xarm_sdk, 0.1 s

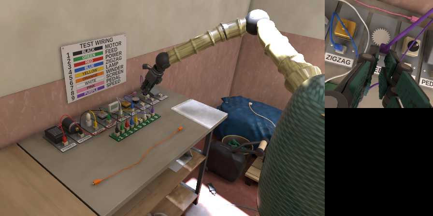R 894 -421 131, 48 -10 -87, -20 -98 0, 12. Base. Camera 239 750 773, 36 -79 -50, -89 -46 7
arm.set_servo_cartesian([894.3, -421.4, 130.9, 179.8, -29.4, -11.3])
arm.set_gripper_position(90)
base.move(0.0, 0.0, 0.0)

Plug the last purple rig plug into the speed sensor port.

arm.set_servo_cartesian([893.3, -421.5, 103.2, 179.8, -29.6, -11.4])
arm.set_gripper_position(1)
base.move(-0.2, 0.0, 0.0)
